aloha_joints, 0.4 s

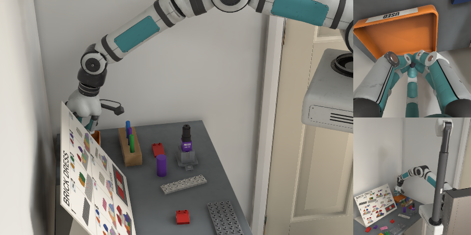R joints -17 68 57 0 38 -36, 795 229 840, 27 8 -96, 56 79 23, 4, tips 0 -10 146, 11 -3 147, 6 9 146, -6 9 146, -9 -3 146. Torso joints 720. Base. Camera 12 1373 1669, 33 -80 -50, -93 -38 0
[-0.301, 1.183, 1.002, 0.001, 0.662, -0.630, 0.03, 0.000, -0.010, 0.146, 0.011, -0.003, 0.147, 0.006, 0.009, 0.146, -0.006, 0.009, 0.146, -0.009, -0.003, 0.146, 0.720, 0.000, 0.000, 0.000]

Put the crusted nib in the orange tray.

[-0.302, 1.190, 1.002, 0.000, 0.650, -0.628, 0.06, 0.000, 0.009, 0.134, -0.016, 0.005, 0.127, -0.009, -0.013, 0.127, 0.009, -0.012, 0.127, 0.016, 0.005, 0.127, 0.720, 0.000, 0.000, 0.000]
